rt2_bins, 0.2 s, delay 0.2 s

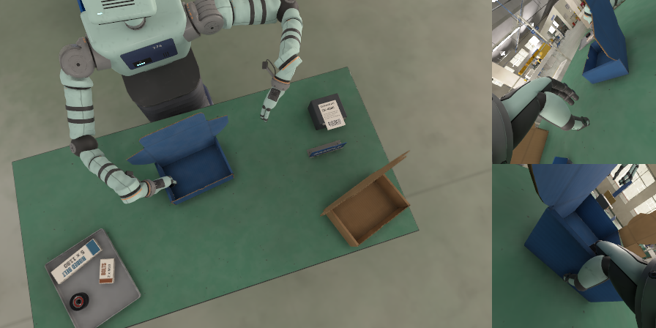R 533 -127 25, 0 0 -100, -4 100 0, 4, tips 13 29 103, 18 45 104, 4 46 103. L 449 322 181, 13 -12 -98, -69 70 -17, 36, tips 12 -14 105, 18 -64 105, 4 -63 105. Base. Camera 856 76 1259, -23 9 -97, 37 93 0

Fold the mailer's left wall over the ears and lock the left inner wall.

0 127 127 129 128 128 128 255 128 128 128 128 128 128 128 128 128 127 128 128 128 128 128 140 128 128 128 128 128 128 128 128 128 128 128 128
